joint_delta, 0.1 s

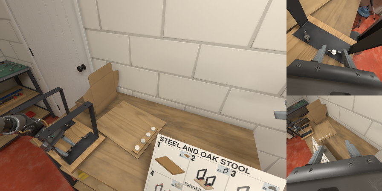R joints 133 80 -108 130 -49 12 -73, 482 -318 471, 58 58 -57, 71 -70 0, 70. L joints 76 54 -137 54 -9 66 -148, 479 484 48, -2 -73 -69, -100 4 0, 52. Torso joints 870. Base. Camera 136 16 730, 78 14 -60, 18 -98 0

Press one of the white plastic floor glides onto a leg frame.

L501499497500500501498500 B500500500
